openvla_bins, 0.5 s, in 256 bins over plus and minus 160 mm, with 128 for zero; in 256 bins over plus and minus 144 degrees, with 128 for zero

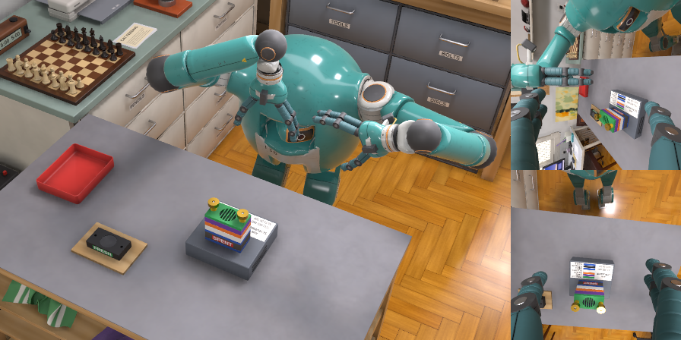R 27 -106 1697, -3 73 68, 95 24 -21, 126, tips 0 -75 146, 12 74 147, -12 74 147. L 183 -65 1605, -72 2 69, 45 77 45, 126, tips 0 75 145, 12 -74 147, -12 -74 147. Base. Camera 1366, 3 -73 -68

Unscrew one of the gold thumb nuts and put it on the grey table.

128 128 128 128 128 128 255 128 128 128 128 128 128 128 128 128 93 165 147 103 141 147 255 128 128 128 128 128 128 128 128 128 128 128 128
